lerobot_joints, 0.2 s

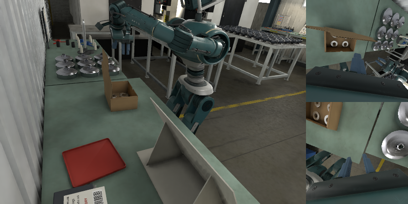R joints 97 81 -93 117 103 -82 1, 381 -321 1058, 5 25 -97, 57 -80 -18, 34. L joints 103 28 -83 76 117 -82 51, 529 48 1202, 0 -50 -87, 1 -87 50, 0. Torso joints 462. Base. Camera 710 1050 1454, -34 -80 -49, -93 34 9
{"right_j1.pos": 96.8, "right_j2.pos": 81.4, "right_j3.pos": -93.2, "right_j4.pos": 117.2, "right_j5.pos": 102.8, "right_j6.pos": -81.8, "right_j7.pos": 1.0, "right_grip.pos": 31, "left_j1.pos": 102.6, "left_j2.pos": 28.1, "left_j3.pos": -82.9, "left_j4.pos": 75.8, "left_j5.pos": 116.6, "left_j6.pos": -82.0, "left_j7.pos": 51.1, "left_grip.pos": 0, "t1.pos": 462.1, "forward.pos": 0.0, "left.pos": 0.0, "turn_left.pos": 0.0}

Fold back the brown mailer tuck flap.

{"right_j1.pos": 99.4, "right_j2.pos": 72.0, "right_j3.pos": -95.7, "right_j4.pos": 110.7, "right_j5.pos": 106.6, "right_j6.pos": -79.2, "right_j7.pos": -9.6, "right_grip.pos": 31, "left_j1.pos": 99.9, "left_j2.pos": 21.4, "left_j3.pos": -82.9, "left_j4.pos": 65.0, "left_j5.pos": 117.5, "left_j6.pos": -77.9, "left_j7.pos": 45.7, "left_grip.pos": 0, "t1.pos": 463.3, "forward.pos": 0.0, "left.pos": 0.1, "turn_left.pos": 0.0}
